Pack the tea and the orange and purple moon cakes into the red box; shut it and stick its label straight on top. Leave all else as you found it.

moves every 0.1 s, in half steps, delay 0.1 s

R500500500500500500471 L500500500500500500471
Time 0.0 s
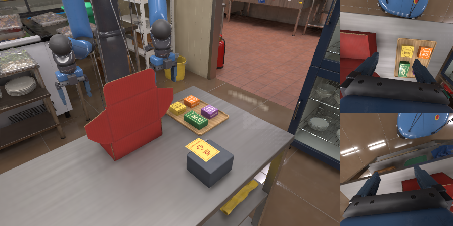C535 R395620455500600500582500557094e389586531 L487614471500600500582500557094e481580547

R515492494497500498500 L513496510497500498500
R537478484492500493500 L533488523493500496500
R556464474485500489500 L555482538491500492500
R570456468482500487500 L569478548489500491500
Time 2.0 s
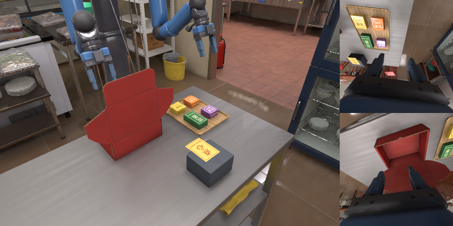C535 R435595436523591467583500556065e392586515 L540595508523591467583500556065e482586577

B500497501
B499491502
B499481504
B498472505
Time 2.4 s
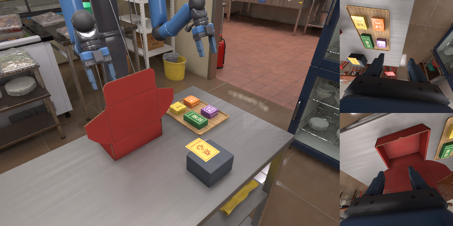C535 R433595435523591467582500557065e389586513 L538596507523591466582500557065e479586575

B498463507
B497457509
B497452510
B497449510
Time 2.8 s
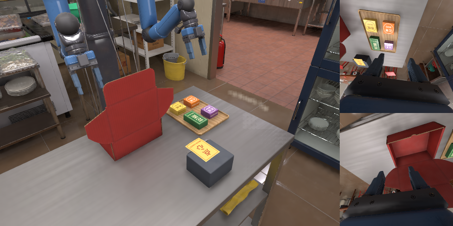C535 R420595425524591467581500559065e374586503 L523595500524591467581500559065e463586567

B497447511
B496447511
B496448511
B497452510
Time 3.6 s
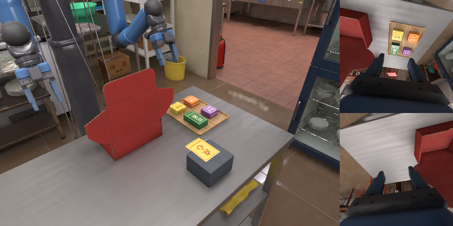C535 R393596403526591469577499563065e344586478 L492595484526591469577499564065e428586548

B499488503
hold
hold
hold
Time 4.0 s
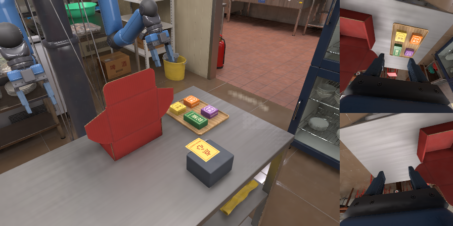C535 R392595402526591469577500564065e342586477 L490595483526591469577500564065e426586546

hold
hold
hold
L511518485502500501500 B500500500
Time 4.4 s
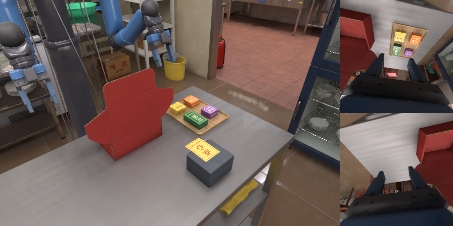C535 R392595402526591469577500564065e342586477 L490595483526591469577500564065e426586546

L529542473503500502500
L544560463504500505500
L551568455506500506500
L551570451506500506500
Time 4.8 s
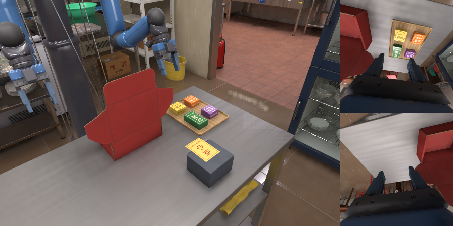C535 R392595402526591469577500564065e342586477 L499607476523593472577500564065e431585541

L547570449505500503500
L546572450505500503500
L550572452504498505500
L552570453504498505500
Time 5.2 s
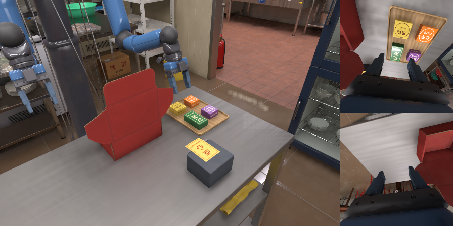C535 R392595402526591469577500564065e342586477 L509623464520595477577500564065e441582532

L550568452504500505500
L542560457505500503500
L532548468503500502500
L517526482502500501500
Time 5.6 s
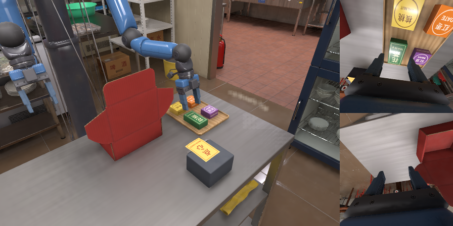C535 R392595402526591469577500564065e342586477 L519637455517597480577500564065e451577522

hold
hold
hold
L506514497
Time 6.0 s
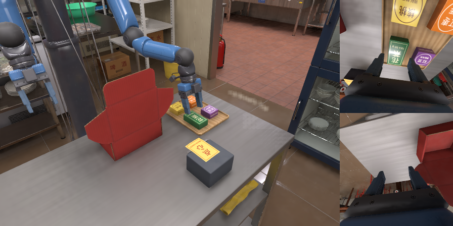C535 R392595402526591469577500564065e342586477 L519638455517597480577500564065e452576522

L512532491
L513542489
L511542492500502500500
L506536497
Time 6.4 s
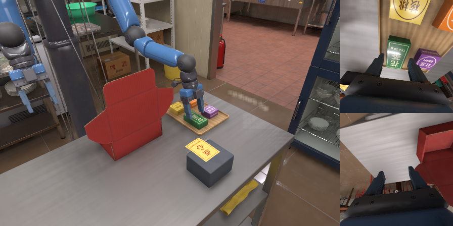C535 R392595402526591469577500564065e342586477 L522646453517597480577500564065e455574518

L501528498
L500514500
hold
hold
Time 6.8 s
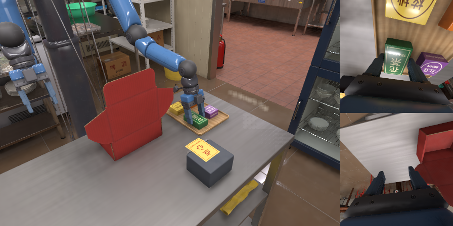C535 R392595402526591469577500564065e342586477 L522650452517597480577500564065e456573517

hold
L500500500500500500497
hold
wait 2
L500498500500500500497
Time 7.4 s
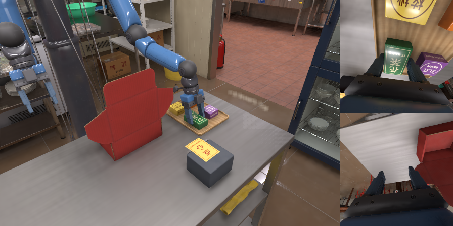C535 R392595402526591469577500564065e342586477 L522650452517597480577500564062e456573517

hold
L500500500500500500497
hold
L499500502500500500497
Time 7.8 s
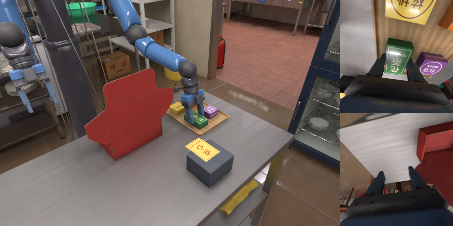C535 R392595402526591469577500564065e342586477 L522650452517597480577500564056e456573517

hold
hold
L500498500500500500497
L496484503
L491460509
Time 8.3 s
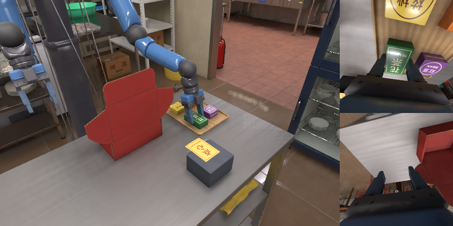C535 R392595402526591469577500564065e342586477 L522650453517597480577500564054e456574518

L478440522
L464430539
L448430551
L439436555
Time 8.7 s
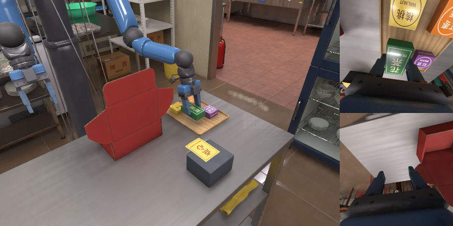C535 R392595402526591469577500564065e342586477 L516637459517597480577500564054e446580527

L430448539
L421460513
L413472483
L407482461
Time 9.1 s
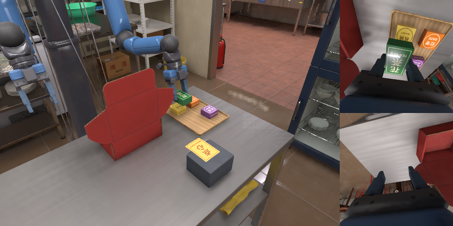C535 R392595402526591469577500564065e342586477 L500626465517596480577499564054e436584534

L404486446
L406490443
L408492439
L411496434
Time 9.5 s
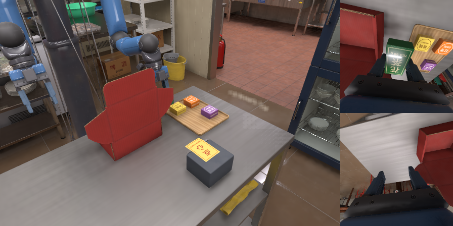C535 R392595402526591469577500564065e342586477 L479623453517597481577499564054e431584532

L413500430499500502500
L413502430
L416500430
L416502432
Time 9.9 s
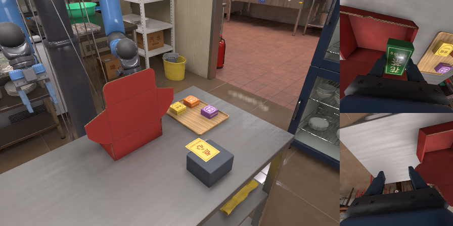C535 R392595402526591469577500564065e342586477 L460623438517597481577499564054e429582524

L422502438
L434500447
L454498463
L481498485
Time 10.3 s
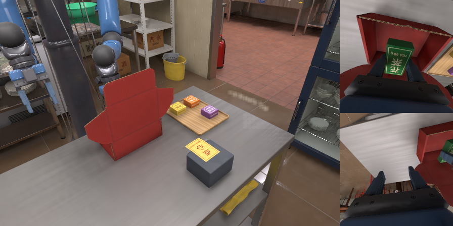C535 R392595402526591469577500564065e342586477 L444624426517597481577499564054e426579515

L497500498
hold
hold
hold
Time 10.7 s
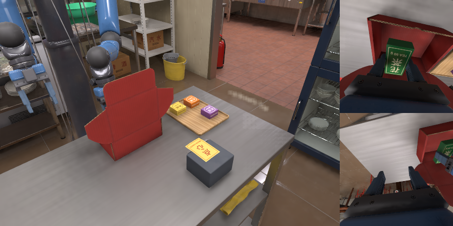C535 R392595402526591469577500564065e342586477 L443624425517597480577500564054e426579515

L500524496
L499550490
L500570488
L502580488
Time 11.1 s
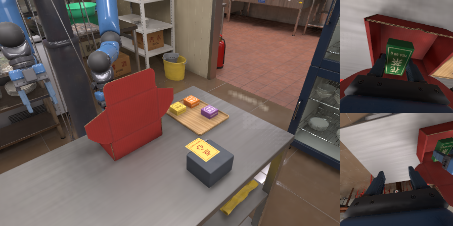C535 R392595402526591469577500564065e342586477 L443631423517597480577500564054e426579514

L503578490
L503568495
L501550498
L500530500
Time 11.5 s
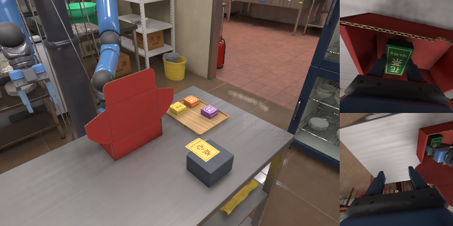C535 R392595402526591469577500564065e342586477 L444648421517597481577500564054e426577511

L499512502
hold
hold
L500500500
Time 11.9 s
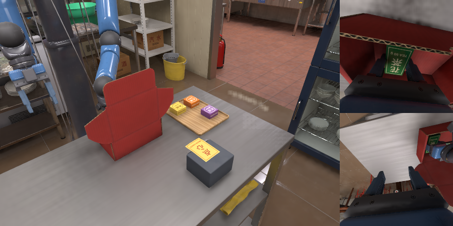C535 R392595402526591469577500564065e342586477 L444650421517597480577500564054e426577511

hold
L500500500500500500514
hold
hold
L500498500
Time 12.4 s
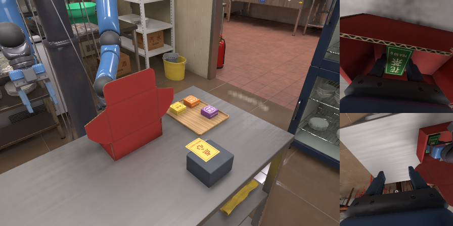C535 R392595402526591469577500564065e342586477 L444651421517597480577500564057e426577511

hold
hold
L499494502
L498472503
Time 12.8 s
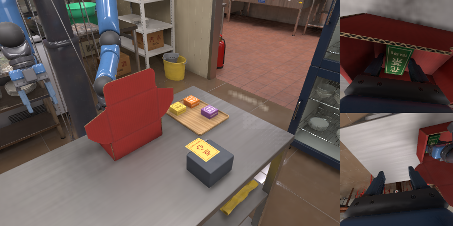C535 R392595402526591469577500564065e342586477 L444650421517597480577500564068e426577511

L493444508
L493422512
L499412518
L516420529
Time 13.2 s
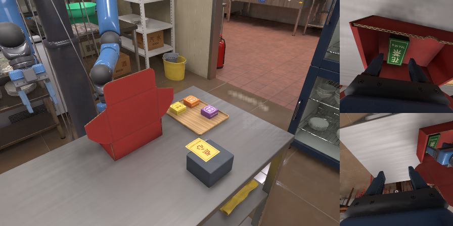C535 R392595402526591469577500564065e342586477 L443634424517597480577500564068e425579515

L533436544
L552454559
L567466568
L572478572
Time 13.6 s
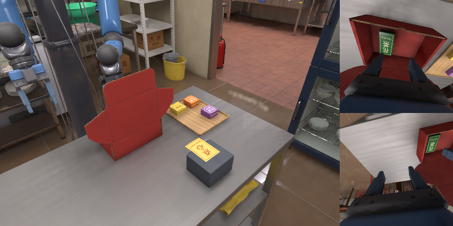C535 R392595402526591469577500564065e342586477 L453623436516597480577500564068e427582524

L571488574
L572498575
L572504575
L571506574
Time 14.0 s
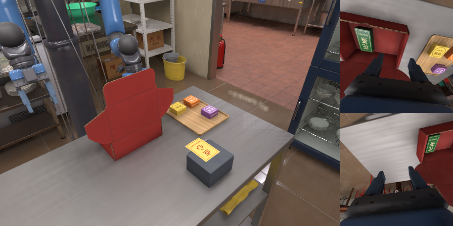C535 R392595402526591469577500564065e342586477 L469622452516597480577500564068e429585535

L572506575
L573512573
L576518568
L577526564
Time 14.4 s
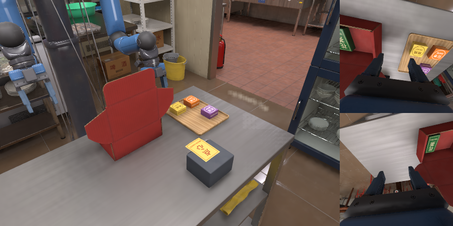C535 R392595402526591469577500564065e342586477 L485625468516597480577500564068e428586542

L579530560
L578532557
L580530558501500498500
L579530560
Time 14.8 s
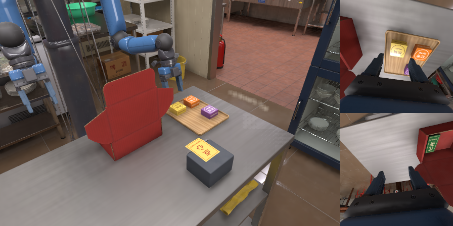C535 R392595402526591469577500564065e342586477 L503632481516597480577500564068e432585542

L575530558
L567526549
L554520539
L528512523
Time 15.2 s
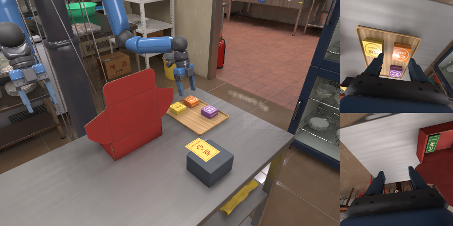C535 R392595402526591469577500564065e342586477 L517637492516597480577500563068e437585542

hold
hold
hold
hold
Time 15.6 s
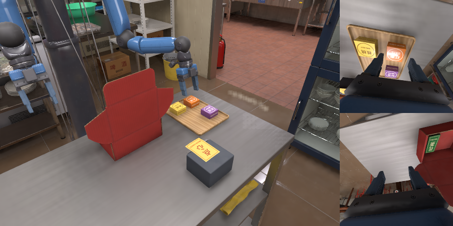C535 R392595402526591469577500564065e342586477 L518638493517597480577500564068e438584542

hold
L506516494
L510530487
L508538486
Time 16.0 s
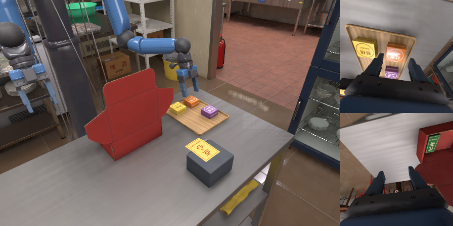C535 R392595402526591469577500564065e342586477 L519641492516597480577500564068e439584541

L507542488
L504538493
L501528498
L500514500
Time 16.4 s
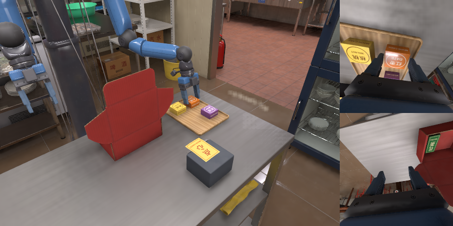C535 R392595402526591469577500564065e342586477 L520650490517597480577500564068e441584540

hold
hold
L500498500500500500497
L500500500
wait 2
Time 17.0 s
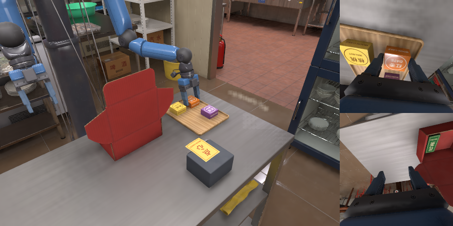C535 R392595402526591469577500564065e342586477 L520650490517597480577500564068e441584540

hold
L500498500500500500497
hold
L500500500500500500497
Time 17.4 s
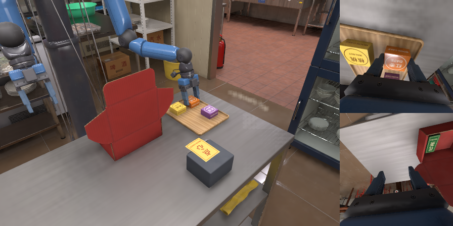C535 R392595402526591469577500564065e342586477 L520650490517597480577500564062e441584540

hold
L500500500500500500497
hold
L500498500500500500497
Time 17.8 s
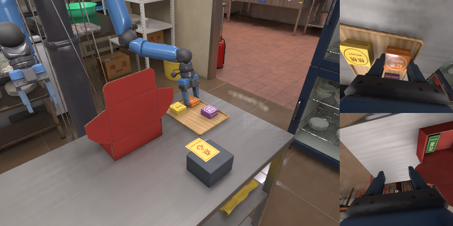C535 R392595402526591469577500564065e342586477 L520650490516597480577500564057e441584540

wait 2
L500494500
L496472500
L489446496
L478426486
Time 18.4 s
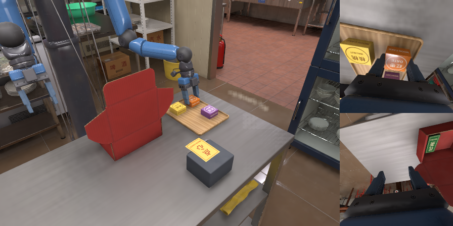C535 R392595402526591469577500564065e342586477 L520646490517597480577500564057e440584540

L467418472
L455426458
L444440445
L435462436
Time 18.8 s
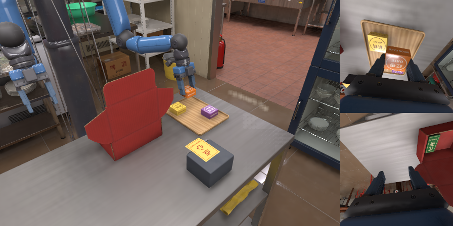C535 R392595402526591469577500564065e342586477 L512630483517597480577499564057e437584539

L429478430
L426486428
L424488427
L425490426
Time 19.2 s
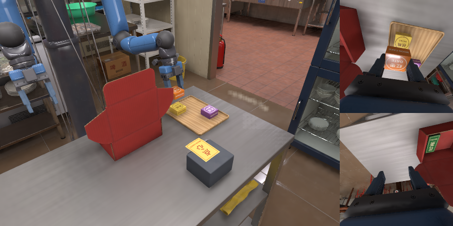C535 R392595402526591469577500564065e342586477 L496625467517597481577499564057e434584536

L424490423
L426494424
L428496423
L431500422
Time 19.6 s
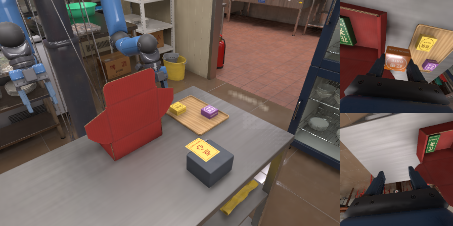C535 R392595402526591469577500564065e342586477 L479623451517597481577499564057e432583530

L435500420
L444502432
L454502447
L474500469
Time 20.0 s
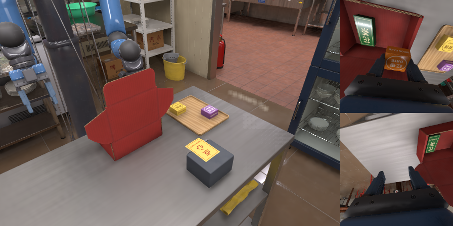C535 R392595402526591469577500564065e342586477 L466624435517597481577499564057e431581520

hold
hold
hold
hold
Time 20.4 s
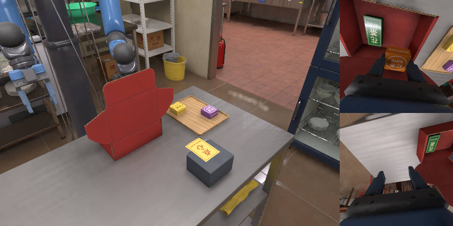C535 R392595402526591469577500564065e342586477 L464624432517597481577500564057e431580519

L500524496
L499552493
L499572490
L501580489
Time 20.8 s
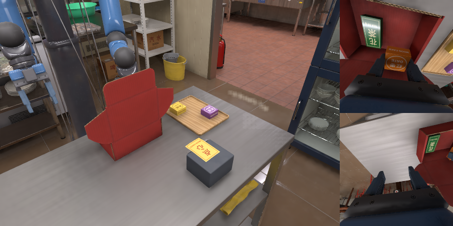C535 R392595402526591469577500564065e342586477 L464631431517597481577500564057e431580519

L502576492
L503566495
L502548497
L502530501
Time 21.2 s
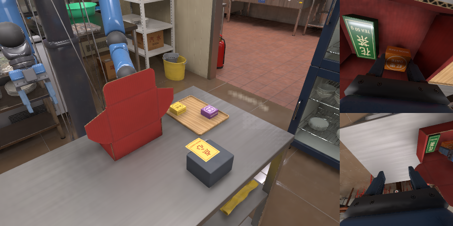C535 R392595402526591469577500564065e342586477 L464648429516597481577499564057e432579516

L500514500
hold
L500498500
hold
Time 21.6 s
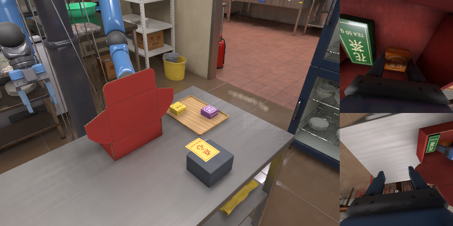C535 R392595402526591469577500564065e342586477 L464650429517597480577500564057e432579516

L499498502500500500511
hold
L500500500
hold
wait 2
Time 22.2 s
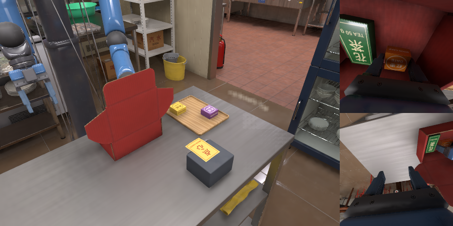C535 R392595402526591469577500564065e342586477 L464650429517597481577500564068e432579516

L499494502
L496470503
L493444508
L492422514
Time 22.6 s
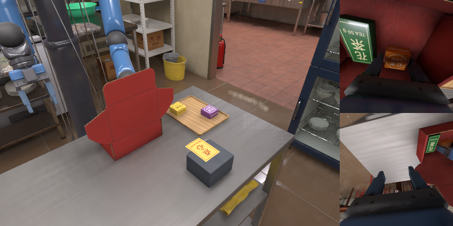C535 R392595402526591469577500564065e342586477 L464646430517597480577500564068e431580518

L493410521
L497414537
L508428555
L524450568
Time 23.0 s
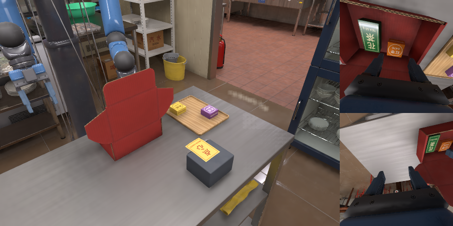C535 R392595402526591469577500564065e342586477 L463628436517597480577500564068e430582525

L542470576
L561488575
L574498569500500500500
L584508559
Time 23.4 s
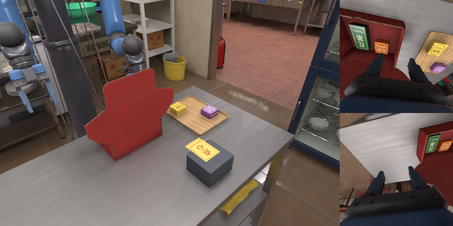C535 R392595402526591469577500564065e342586477 L474622452516597480577500563068e430584534

L589514550
L594518537501502498500
L595522526
L598526521
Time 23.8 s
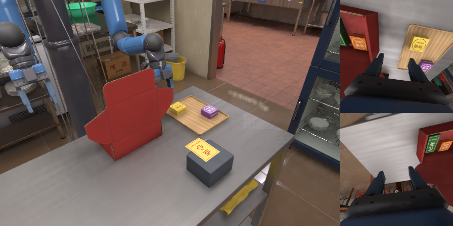C535 R392595402526591469577500564065e342586477 L493625462516597480578500563068e436584534

L600528517
L601528516
L601528516500502500500
L599526516
